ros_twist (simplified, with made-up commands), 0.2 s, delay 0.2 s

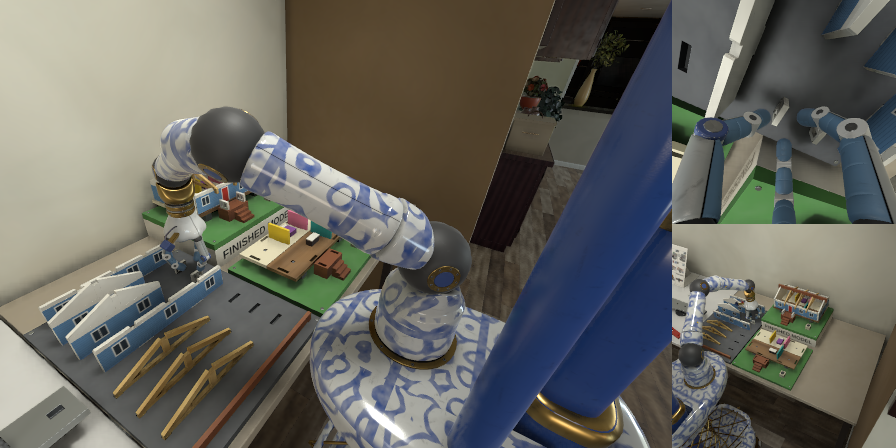R 616 37 53, 0 0 -100, 100 0 0, 34, tips 0 -25 146, 21 12 146, -22 13 147. Base. Camera 27 415 558, 38 -77 -51, -88 -48 7

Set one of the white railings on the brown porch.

twist: {linear: {x: -0.002, y: -0.002, z: -0.075}, angular: {x: 0.00, y: 0.00, z: 0.00}}
gripper: {position: 0.021}
thumb: {thumb_x: 0.000, thumb_y: 0.013, thumb_z: 0.000}
index: {index_x: -0.007, index_y: -0.004, index_z: 0.000}
middle: {middle_x: 0.011, middle_y: -0.007, middle_z: 0.000}
cmd_vel: {linear: {x: 0.000, y: 0.000}, angular: {z: 0.00}}
